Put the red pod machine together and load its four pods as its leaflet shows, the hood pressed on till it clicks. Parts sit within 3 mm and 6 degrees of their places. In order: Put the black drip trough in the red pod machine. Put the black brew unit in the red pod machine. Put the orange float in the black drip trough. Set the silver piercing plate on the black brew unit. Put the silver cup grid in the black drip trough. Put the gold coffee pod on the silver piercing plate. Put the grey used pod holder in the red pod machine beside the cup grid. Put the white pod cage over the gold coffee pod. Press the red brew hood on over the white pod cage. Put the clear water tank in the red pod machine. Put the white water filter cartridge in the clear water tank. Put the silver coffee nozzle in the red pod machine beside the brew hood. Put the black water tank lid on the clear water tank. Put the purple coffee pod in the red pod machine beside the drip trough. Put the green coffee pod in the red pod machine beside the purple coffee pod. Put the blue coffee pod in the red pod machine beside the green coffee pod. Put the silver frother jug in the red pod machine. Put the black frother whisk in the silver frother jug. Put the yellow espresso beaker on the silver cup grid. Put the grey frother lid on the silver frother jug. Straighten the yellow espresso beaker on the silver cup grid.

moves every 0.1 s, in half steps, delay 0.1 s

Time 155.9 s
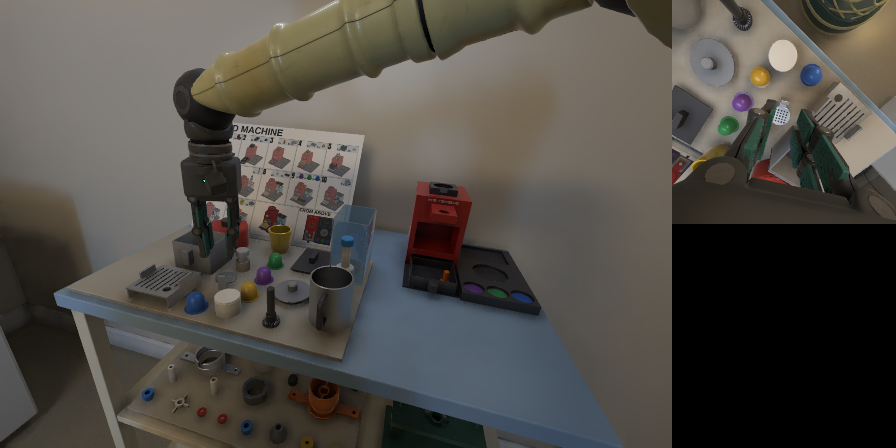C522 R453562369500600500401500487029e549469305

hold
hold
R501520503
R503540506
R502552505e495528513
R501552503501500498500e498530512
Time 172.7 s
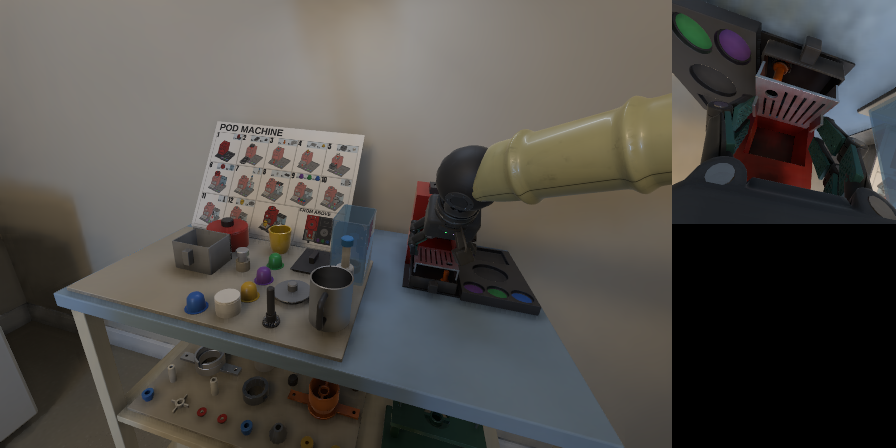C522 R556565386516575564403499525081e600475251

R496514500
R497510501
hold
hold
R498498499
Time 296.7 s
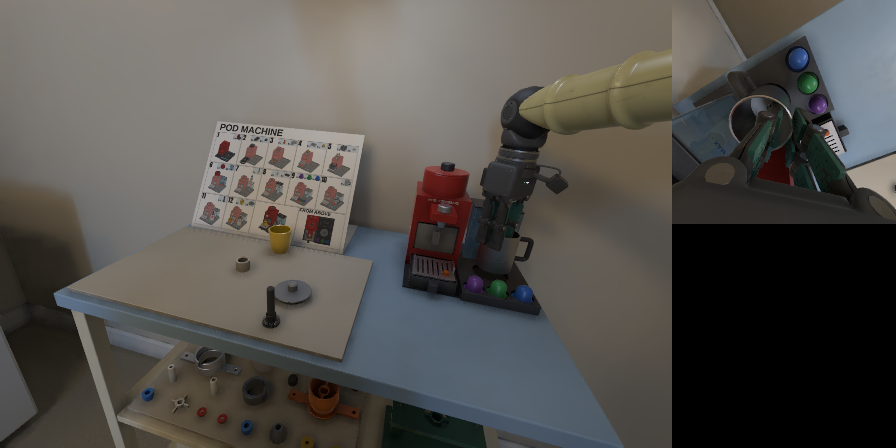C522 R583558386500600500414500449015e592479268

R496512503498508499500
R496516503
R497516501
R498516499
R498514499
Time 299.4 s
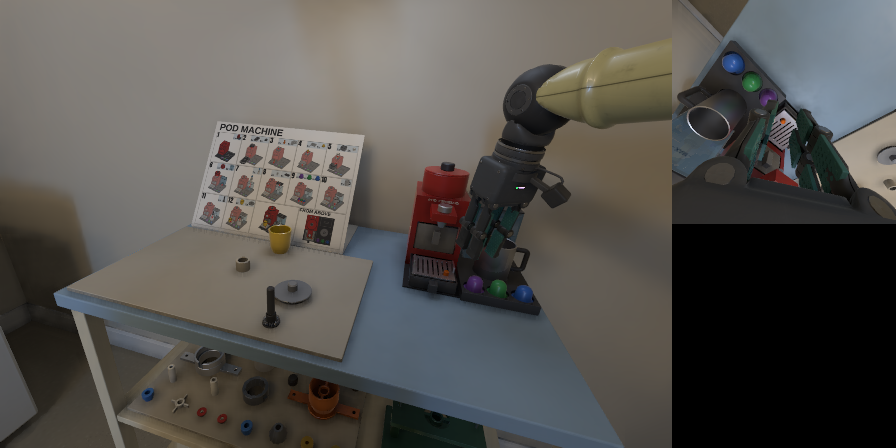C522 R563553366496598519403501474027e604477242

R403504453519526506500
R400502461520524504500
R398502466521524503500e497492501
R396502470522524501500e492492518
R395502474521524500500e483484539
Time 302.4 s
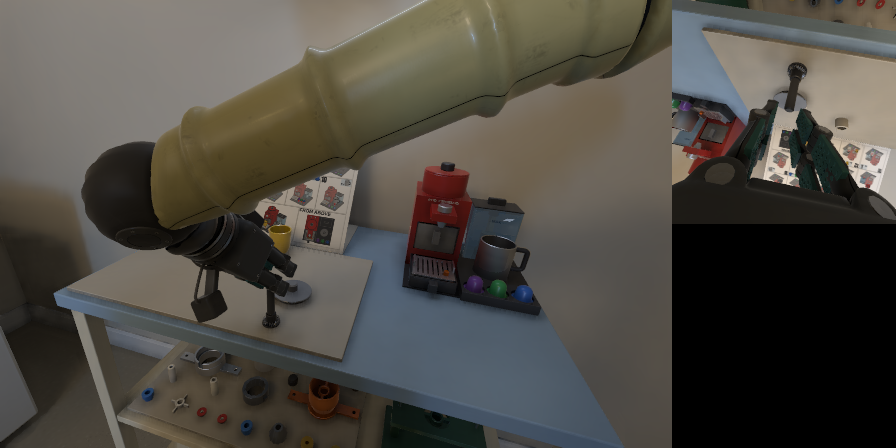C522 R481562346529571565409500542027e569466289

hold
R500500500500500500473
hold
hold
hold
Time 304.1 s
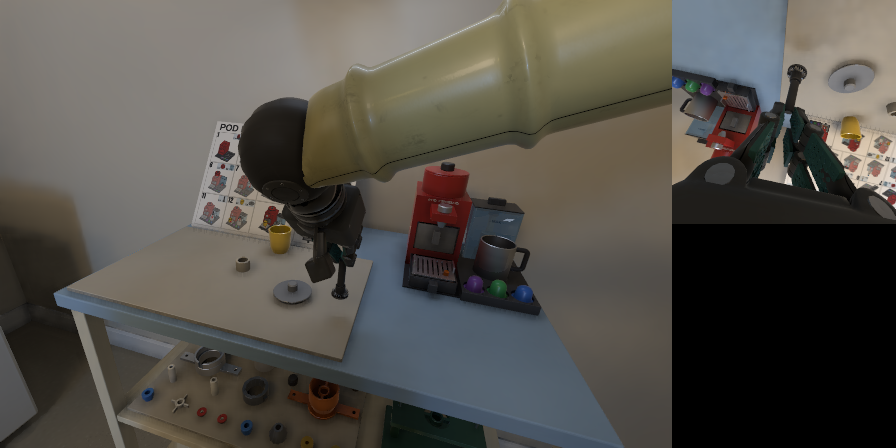C522 R510551353526571566407499537011e592467260

R596476528500496500500e543520421
R596478528500496500500
R595476530502496501500
R595478532500496500500
R594478533501496498500
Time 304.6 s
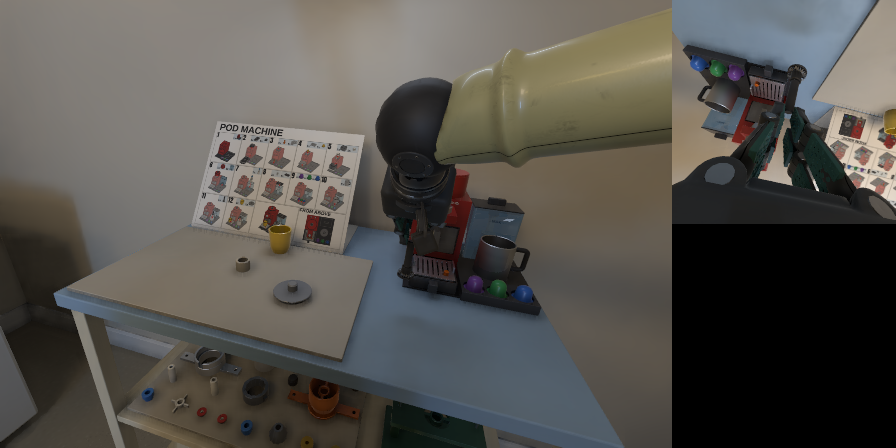C522 R537545361523571567406499533011e604472239

R592476537501496498500
R593476538501496498500e513518468
R592478540500496500500
R590482543502496501500
R587480550503496499500
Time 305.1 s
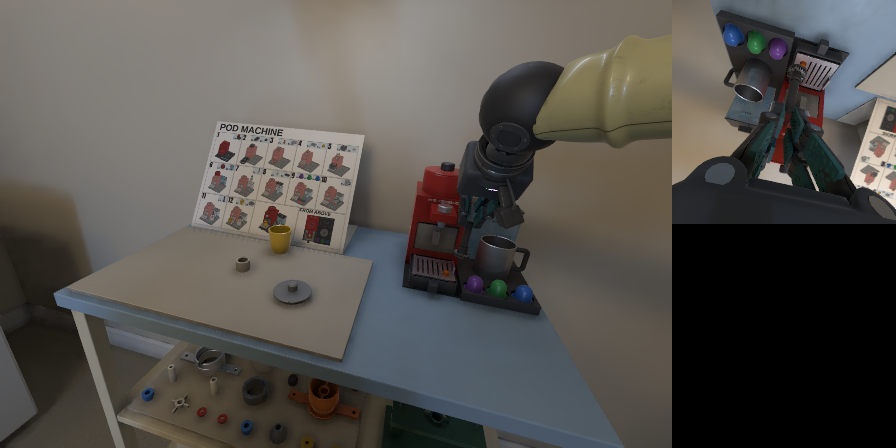C522 R564540372520571568404499529011e608476229

R584486555501496498500
R577492559500496500500
R561502552e493502528
R541508541501498498500e495506525
R519508524
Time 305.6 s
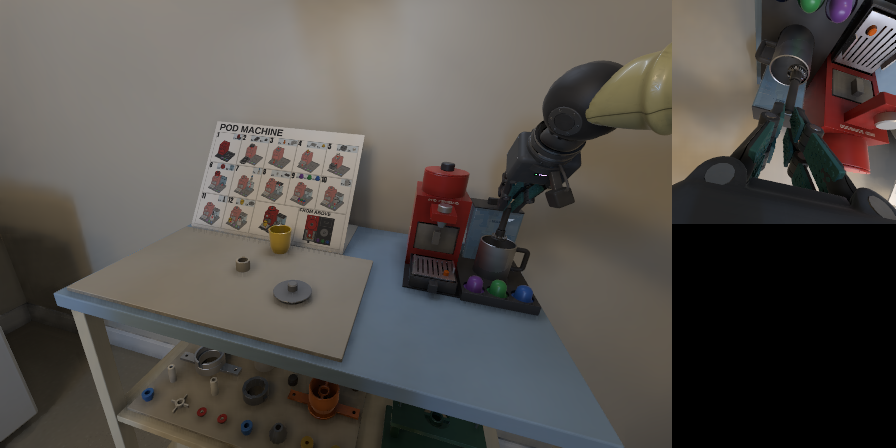C522 R586537387517570569403499526011e607475232

hold
hold
R496498498
hold
hold
R497498501
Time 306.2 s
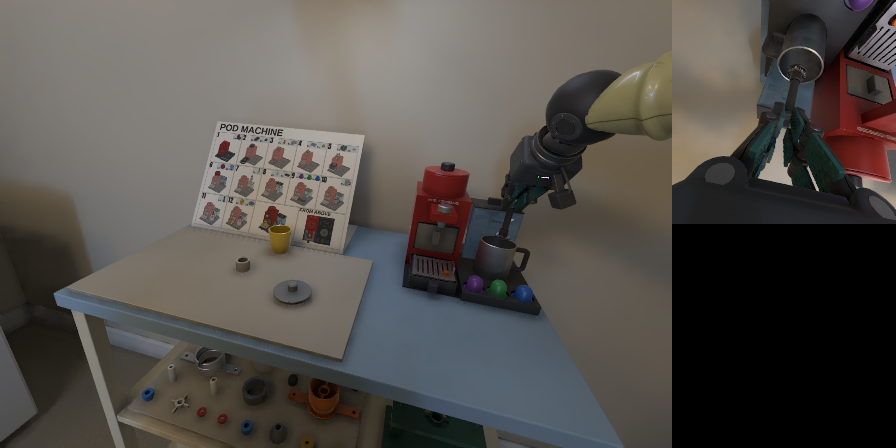C522 R589538390517570569403499525011e606476235

R496498500
hold
hold
hold
R498516504498500499500
R497534505
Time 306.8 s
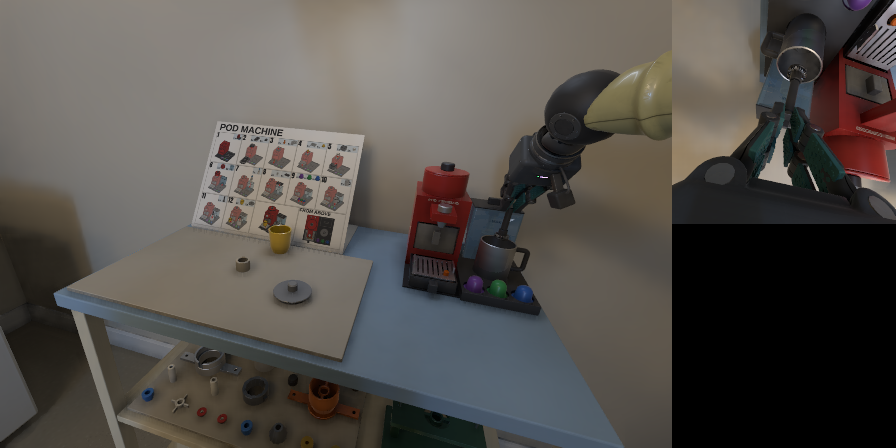C522 R588538390517570569403499525011e606476235

R497548505498500499500
R498552504
R497552501
R496550500e502524513
R497538501
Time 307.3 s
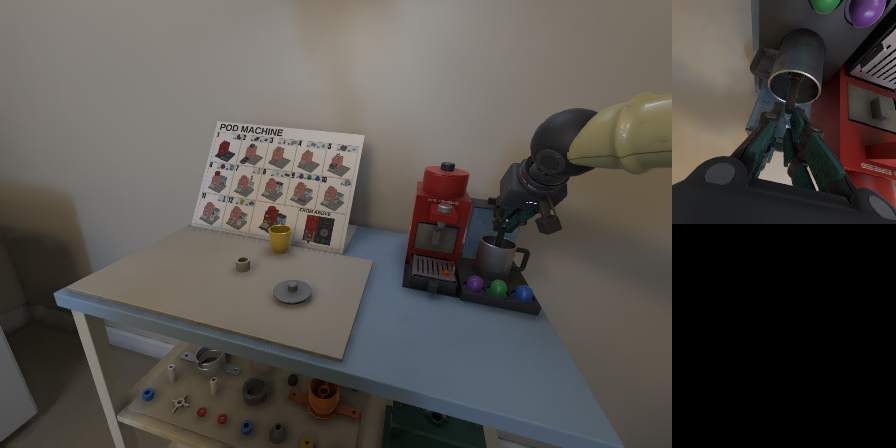C522 R588551391518571568403500525011e606478239

R500526500
R498510499
hold
hold
hold
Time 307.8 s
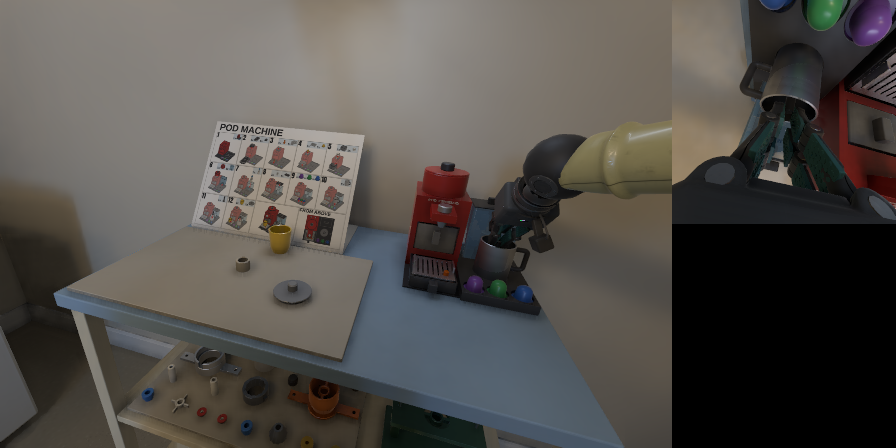C522 R588557391518571568403500525011e606481240

R500510500
R498518499
R498514499
hold
hold
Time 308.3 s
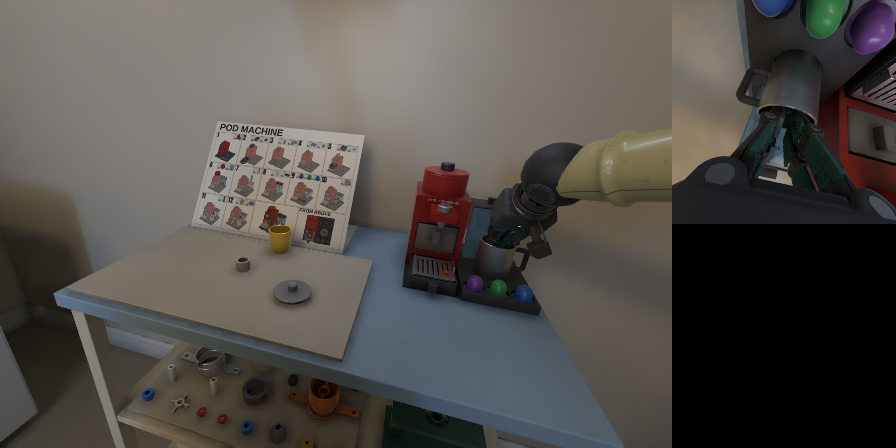C522 R588560391518571568403500525011e606482240

R499500502498502499510
R499500502498502499507
R498500499500500500500
hold
hold
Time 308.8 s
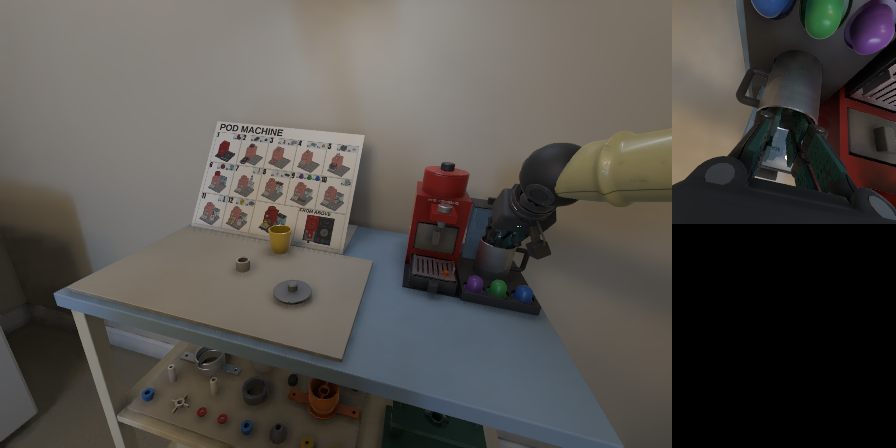C522 R588560391518571568403500525018e606482241

hold
R499478502
R500456500
R496442498
R495436497500500500503
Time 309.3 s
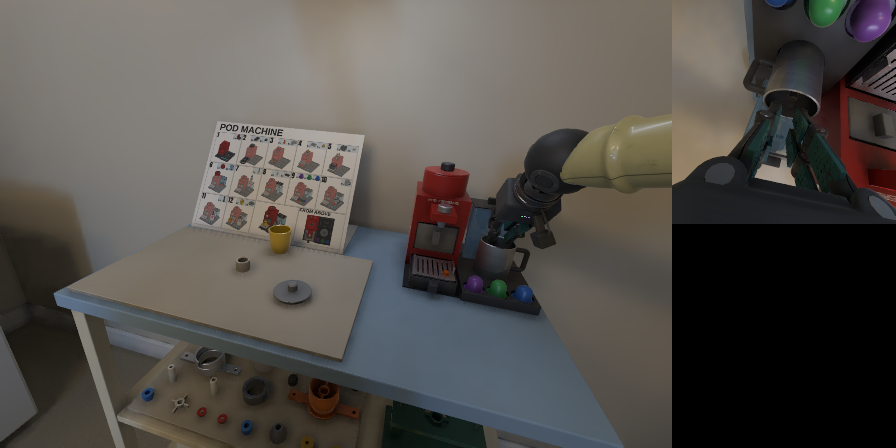C522 R588554391518571568403500525018e606480240

R489420494e500480484
R482408488500500500507
R464416482
R444432481503500499510
R421456482
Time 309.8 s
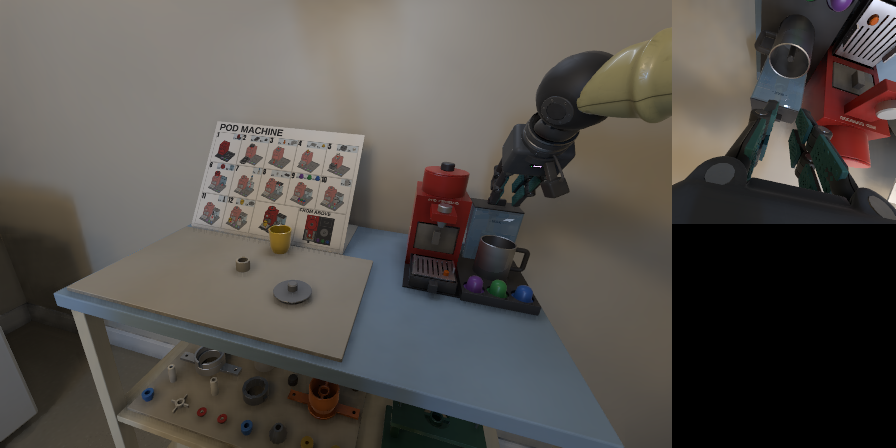C522 R582532388518570569403500525029e606473235

R403478485503500499511e491482513
R395496497503500499500e485486531
R392508505505500498510
R392514509
R393516512503500499510
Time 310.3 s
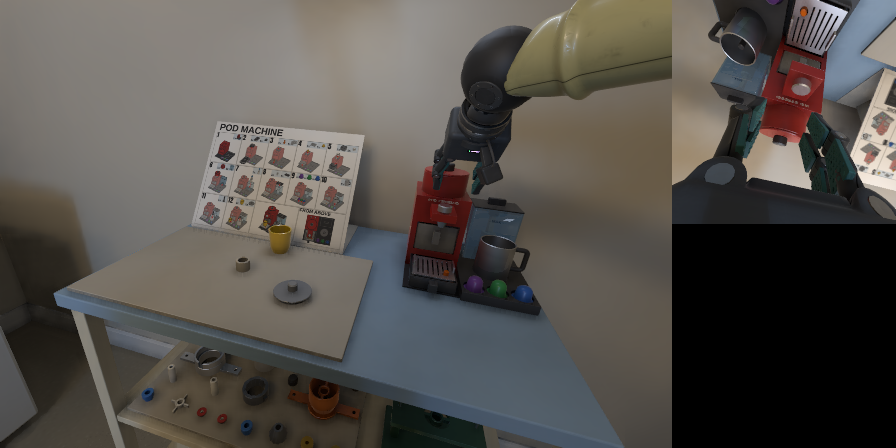C522 R555529386519568571403500526056e602468240

R395522517504500500500e468488567
R395526520504498500503e466496570
R399532522503498499500e461498575
R401536523505500498500
R401536523
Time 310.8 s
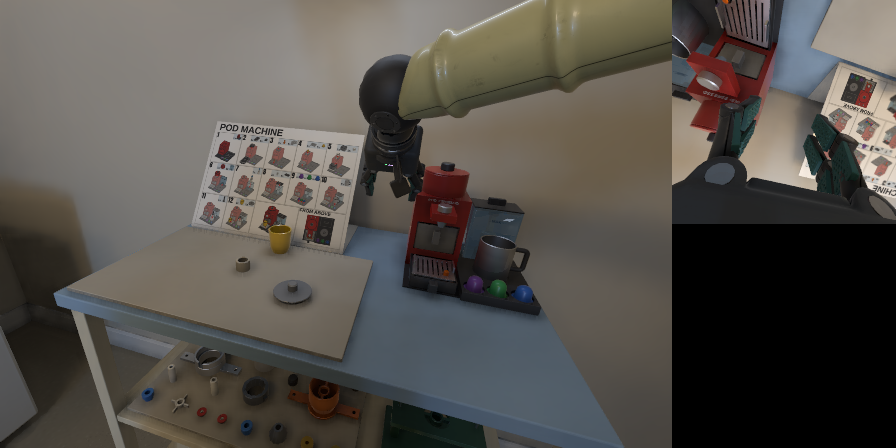C522 R527537391520565573403500526068e592464259

R401536523503498499500
R402536524504498500500e445512579
R403538527505500498500e442518580
R402538528e436516579
R402538528504500500500e433518575
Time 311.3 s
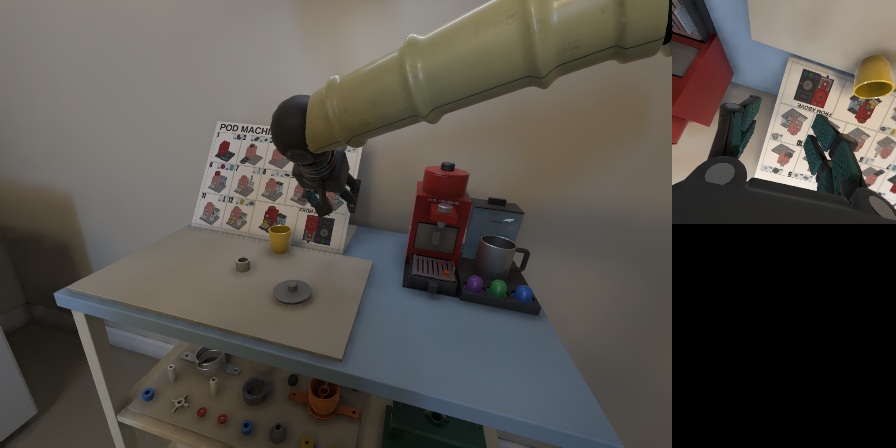C522 R499547398520562576403500526068e576466281

R403538527504498500500e430522573
R408536527505498498500e430524569
R421534523e440524556
R442528518503500499500
R470514509
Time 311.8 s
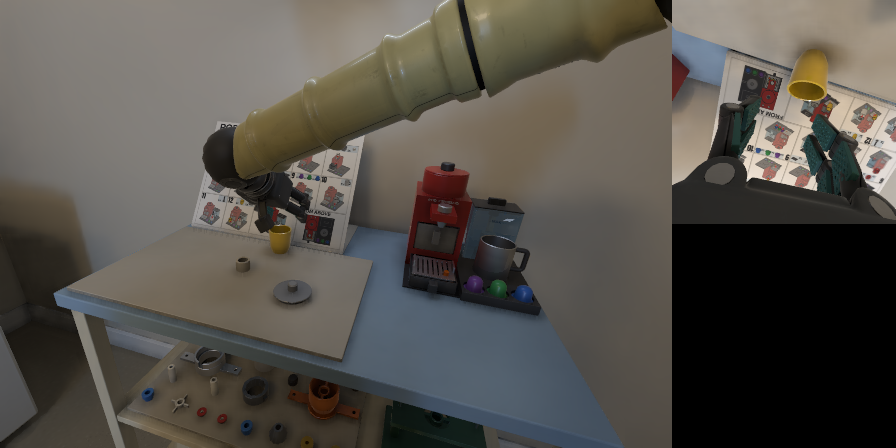C522 R475558405520559578403500525068e557472301

R492502502
hold
hold
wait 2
R501500498
R501500498
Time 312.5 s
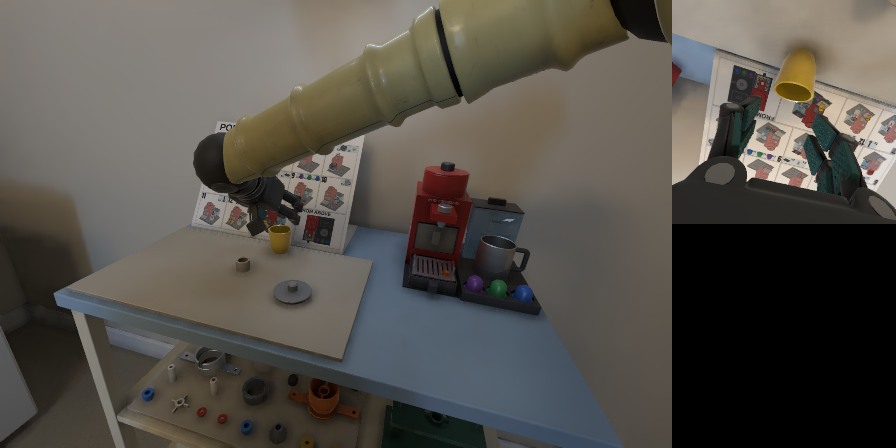C522 R473559406520559578403500525068e554473303

hold
hold
R498516499
R496534498
R496544498
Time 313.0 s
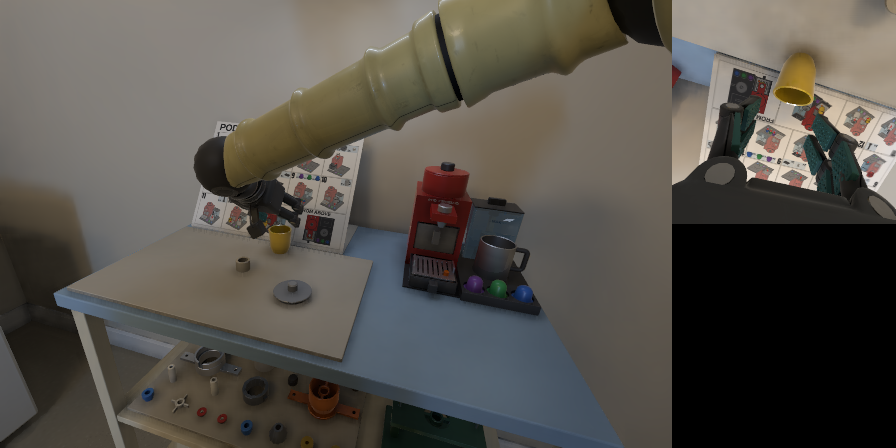C522 R473561405520559578403500525068e554474304

R500542500
R500534500
R498526499
R500514500
hold
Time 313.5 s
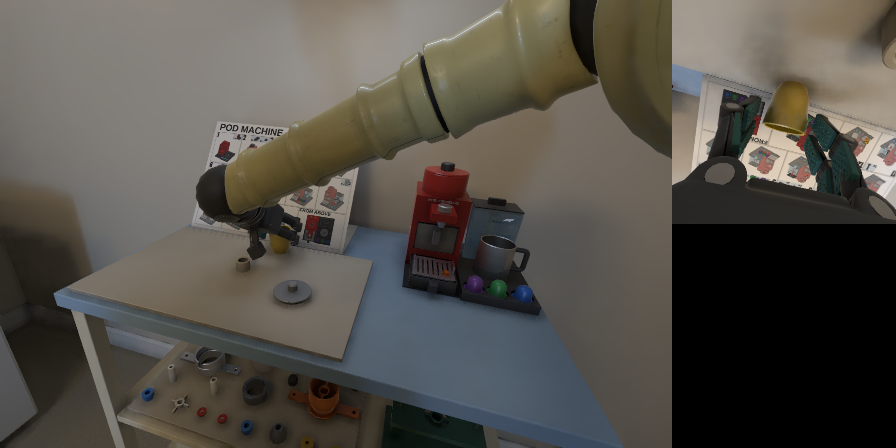C522 R473571405520559578403500525068e553479306

hold
R498500499500500500471
hold
hold
hold
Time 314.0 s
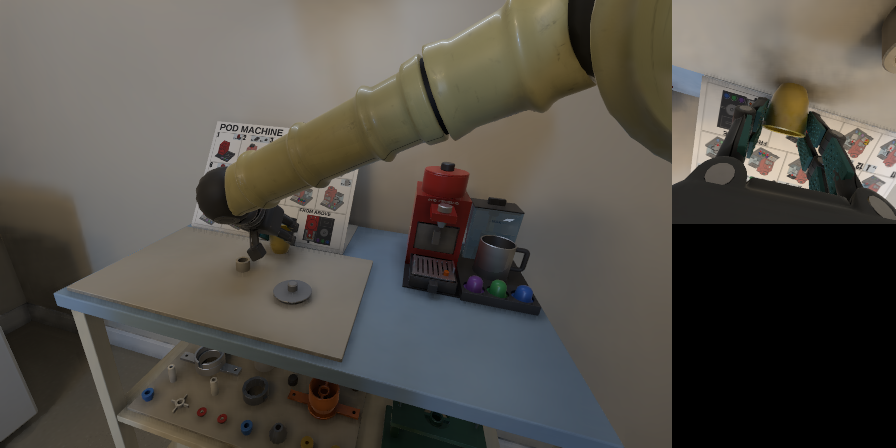C522 R473571405520559578403500525049e553480306

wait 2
R504480497e508494493
R513464493
R538464480
R561472468
R580480458
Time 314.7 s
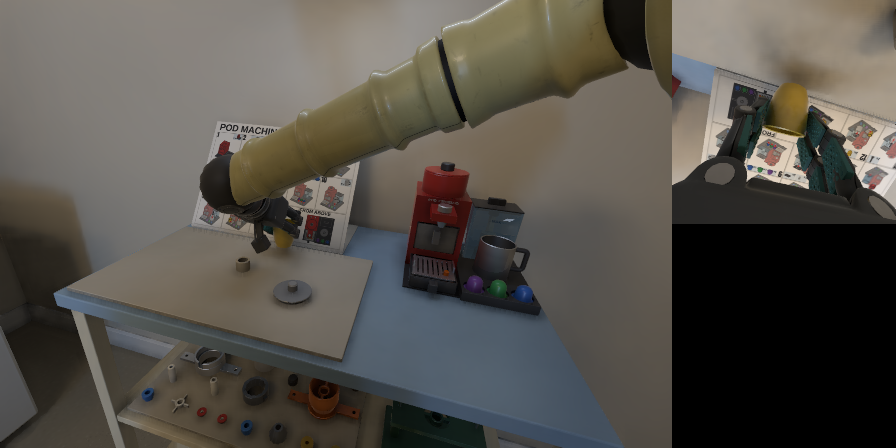C522 R477565403520559578403500525049e557476303

R590486453e579492432
R593488451e579498427
R595488452e575498422
R593490451
R591490452
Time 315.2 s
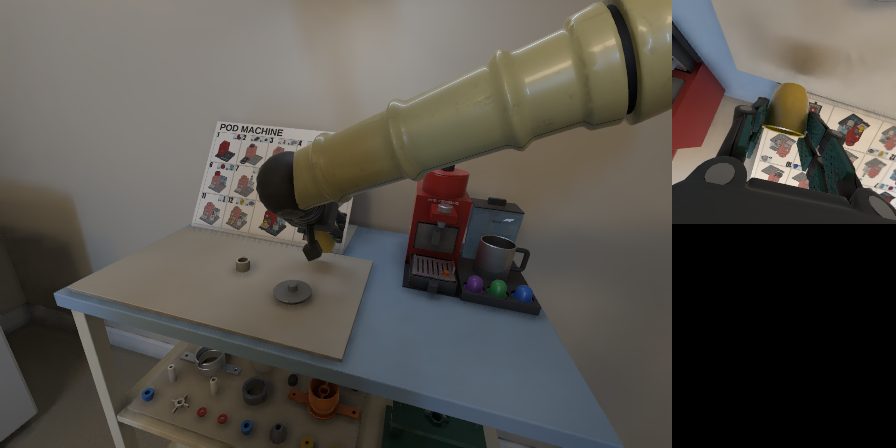C522 R501561390520559578403500525049e578474283

R592488453
R593488451
R593490451
R592490453
R592494453
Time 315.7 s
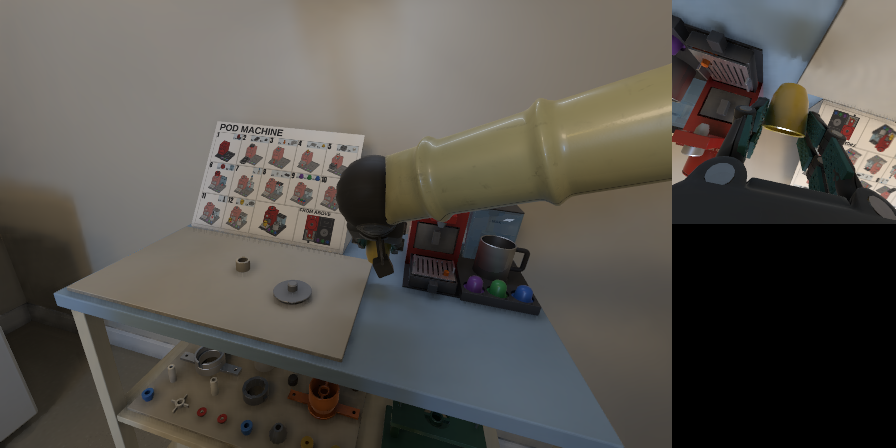C522 R527558377520559578403500525049e597475257

R587496454
R573500467
R554506484
R535508519
R521510548
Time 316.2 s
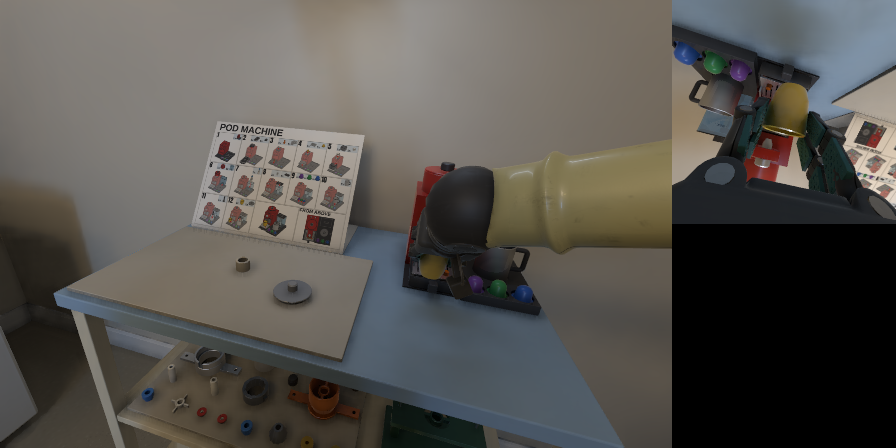C522 R549558367520559578403499525049e607480234

R516512559
R512508552
R507504529
hold
hold
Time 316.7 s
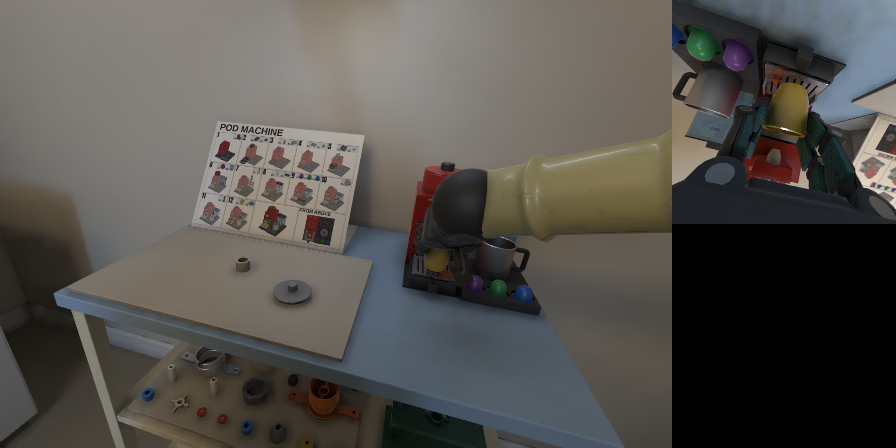C522 R554561379520559578403500525049e604479243

R496496500
R495498504
R502500513500502500500
R505502521
R506506526
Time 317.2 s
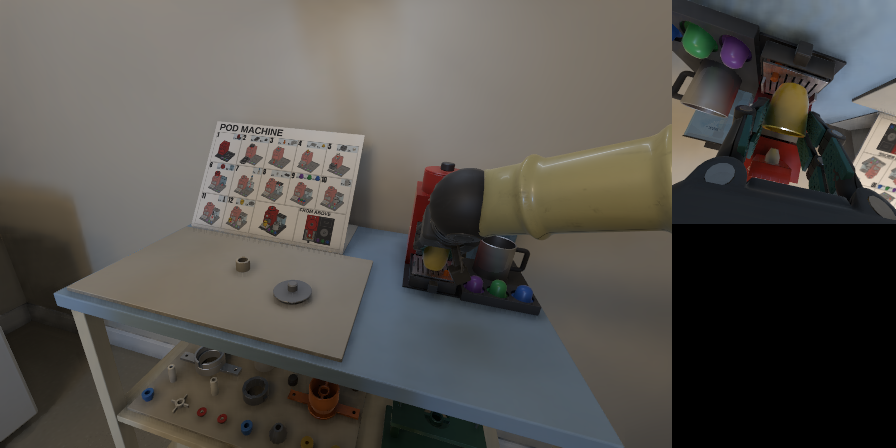C522 R554561381521559578403500526049e604479244

R505510523
R503514515
R501514507
R501508503
hold
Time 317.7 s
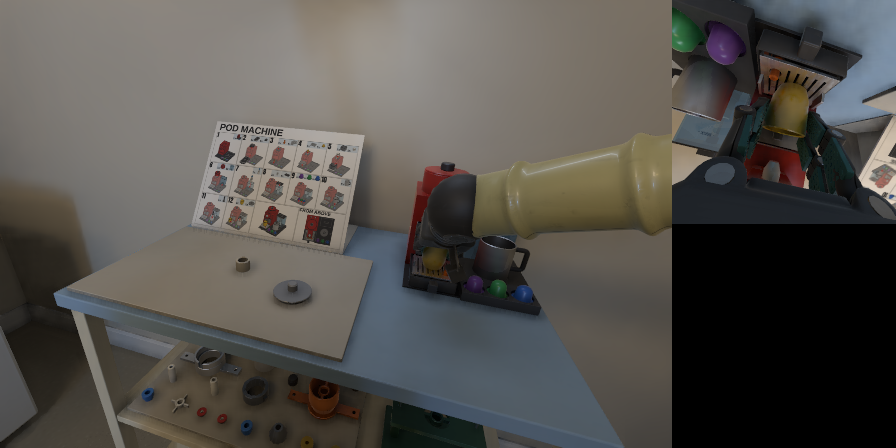C522 R555564386521559578403500526049e602480249

R498500499
hold
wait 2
R500500500500500500511
hold
hold
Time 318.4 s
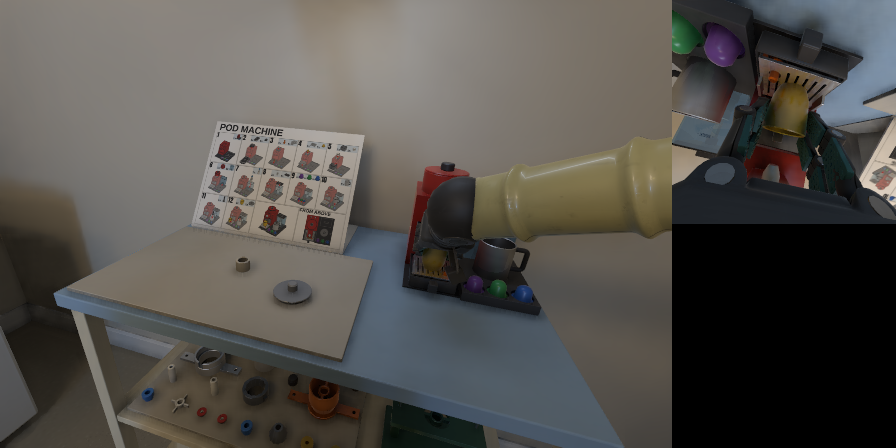C522 R555565386521559578403500526052e602480249

hold
hold
hold
R494490481
R489480462
R484474446
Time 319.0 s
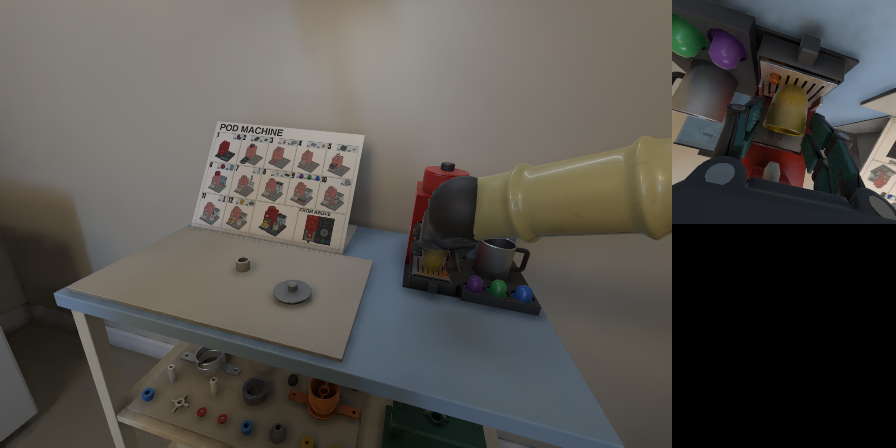C522 R555564383521559578403500526060e603480247

R483472440
R482476438
R477478442497500501493
R457492462487500502500e496482500
R437506486477500505485e477464542
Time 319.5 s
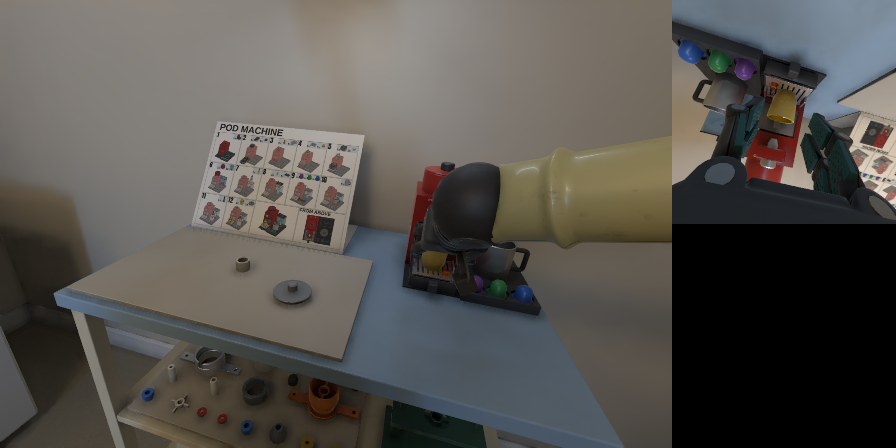C522 R549557367520560577403499526056e607479235

R420514499468500508500e462450568
R411516499463500509491
R408516497460500510500
R407516499460500510496
R407516499463500509500e441466582
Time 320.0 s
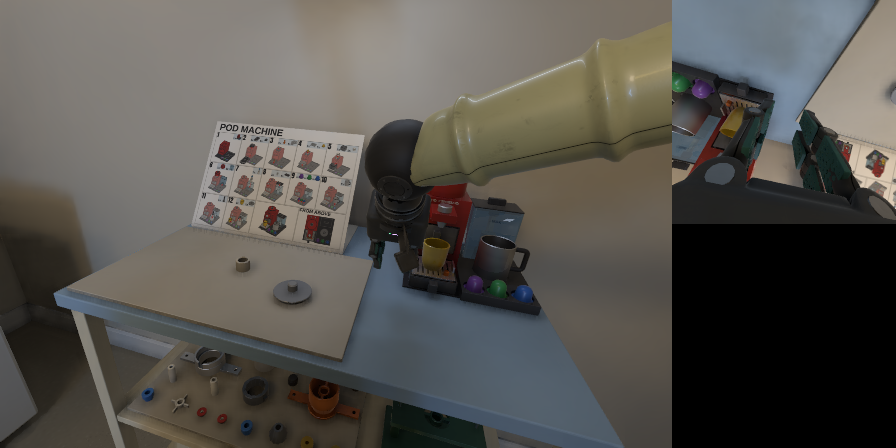C522 R527561366515583555404500526033e596467252

R408516497463498509500e443480578
R410516498462498511500e441486577
R409516500462500511500e441494577
R408516497463500509500e441506577
R410514498465500510500e442512573
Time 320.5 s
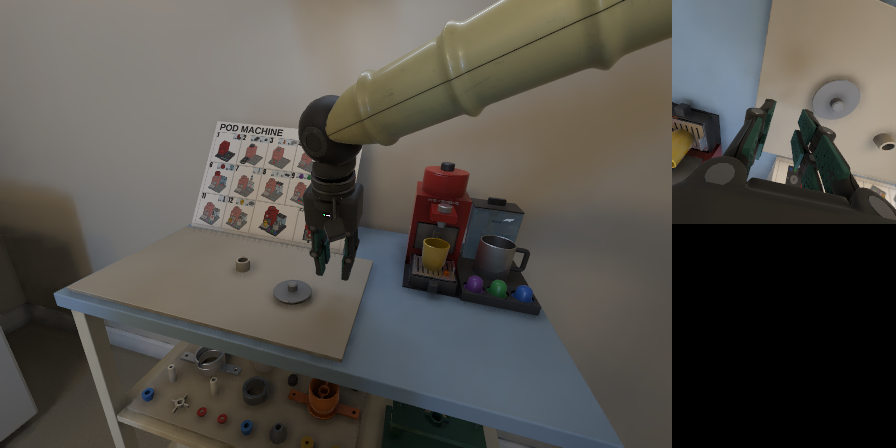C522 R502566365507597522403501526032e580461274

R421514498467500509500e449518563
R436512499473500508500e461520549
R463506500485500506500
hold
hold
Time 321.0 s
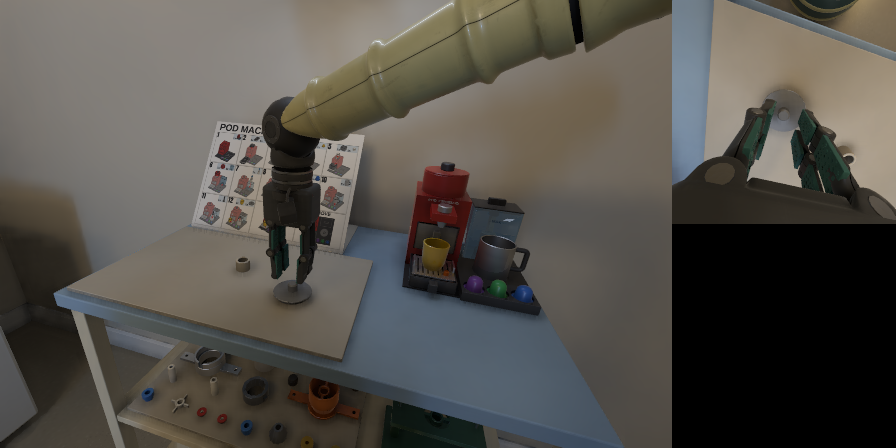C522 R486569365501600500403501526032e567464289

hold
hold
hold
R501518498
R501536498
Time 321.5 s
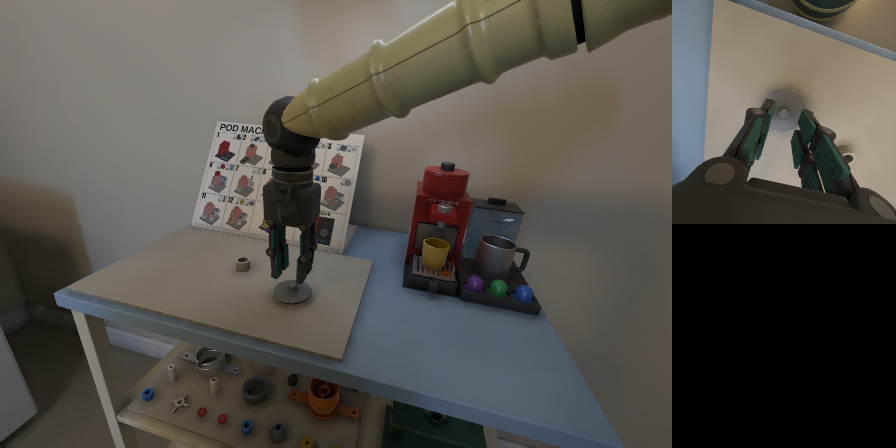C522 R486569365500600500403500526032e567464289

R501538498
R500528500
R498514499e503512504
hold
hold
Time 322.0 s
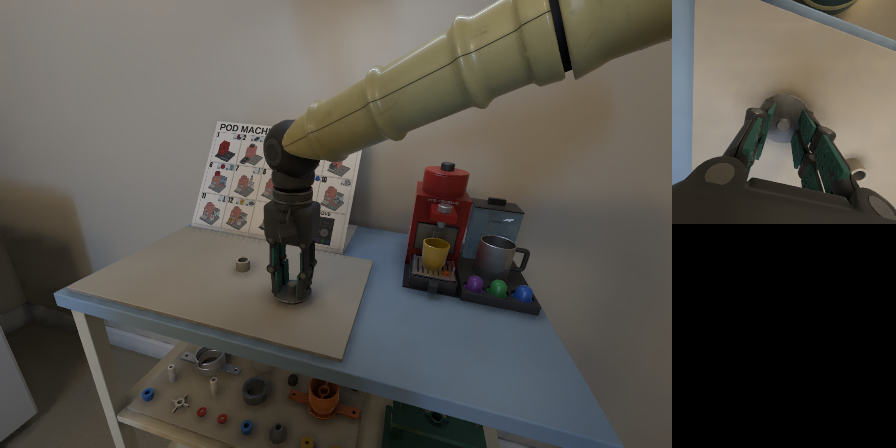C522 R486576364500600500403500526032e567468291

R500498500500500500474
hold
R500500500
hold
hold
hold
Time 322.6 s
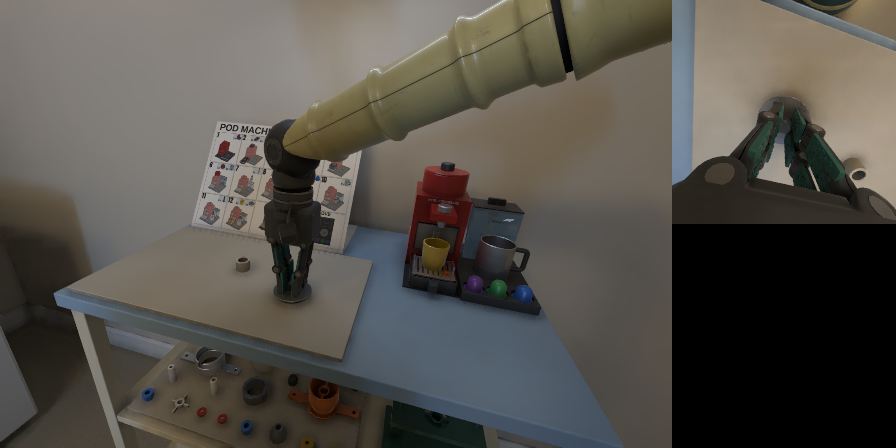C522 R486576364500600500403500526013e567468291

R503484499
R511468497
R534466489e529488468
R561476481e546498454
R583480477e559500439
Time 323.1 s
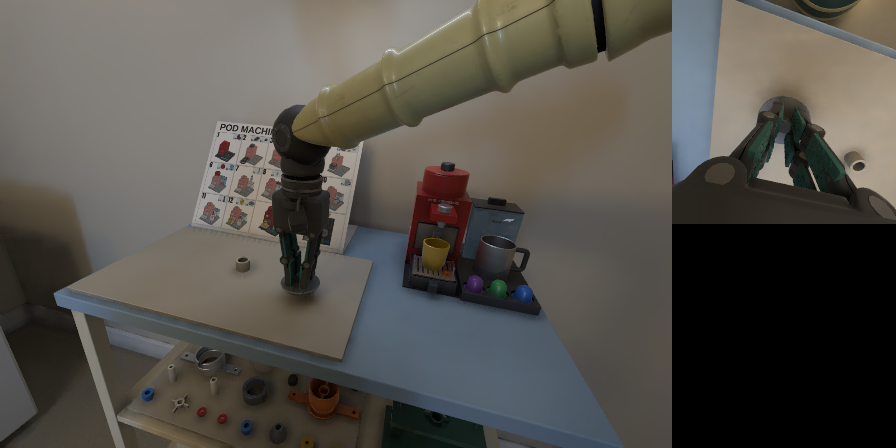C522 R491570363500600500403500526013e570466287

R593478476e560500433
R595476477e556500432
R597478481e551502432
R599478486e547506435
R599478491e543508439
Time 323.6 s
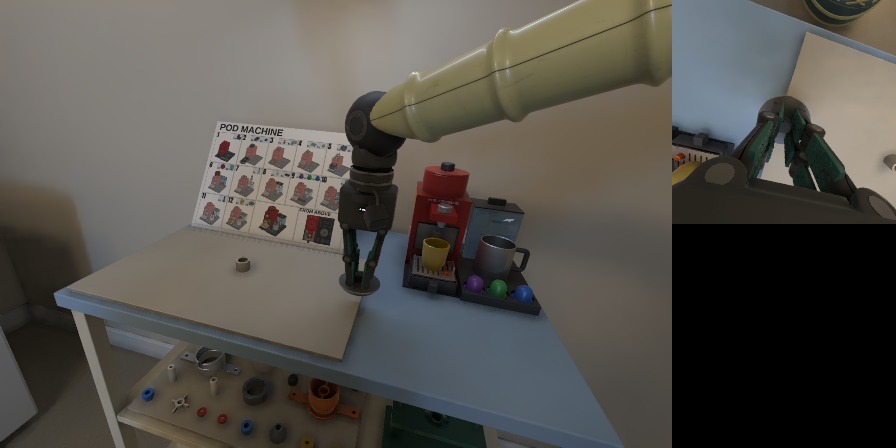C522 R518565357500600500403500526013e586466269

R599476495e537508445
R598478501e532510449
R599478507e526510457
R598478513e521512466
R595476523e513506477
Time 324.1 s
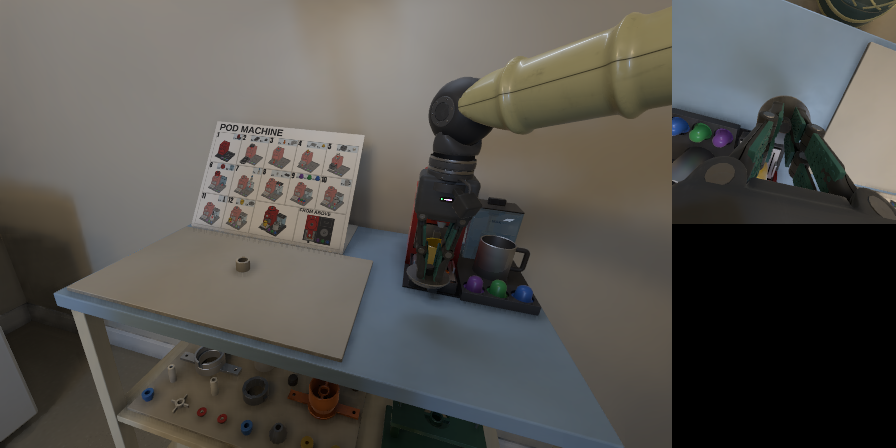C522 R546559357500600500403500526013e597469254

R595476532e507504488
R590476540e501506503
R585478549e494502515
R579480560e485500531
R572480567e480504544
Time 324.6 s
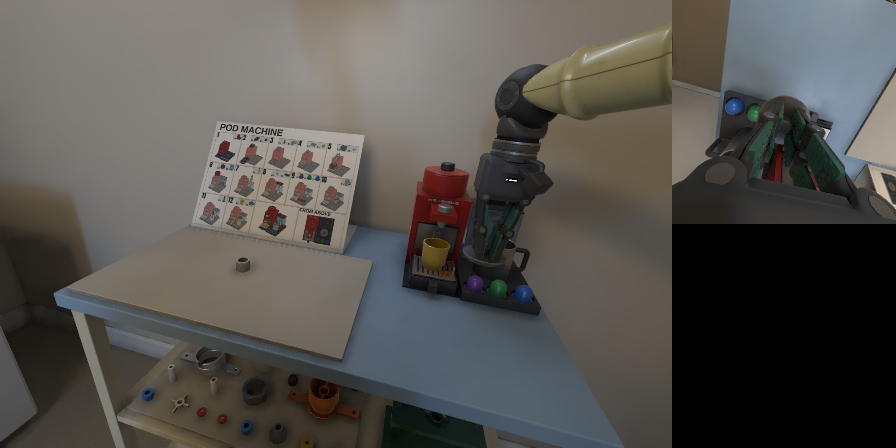C522 R571552368499600500403499526013e598471252

R563486576e474508556
R556490581e466510566
R543496572e467512560
R527498554e474512547
R513496530
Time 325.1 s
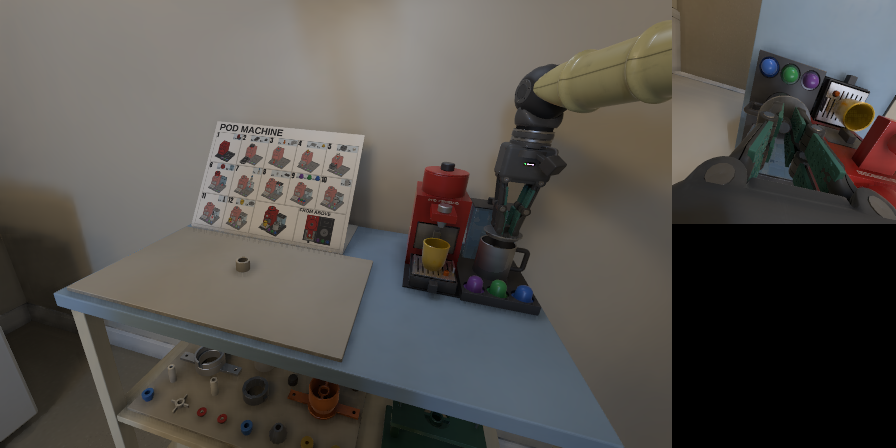C522 R587550387500600499403500526013e591474267

hold
hold
hold
hold
hold
R497498501
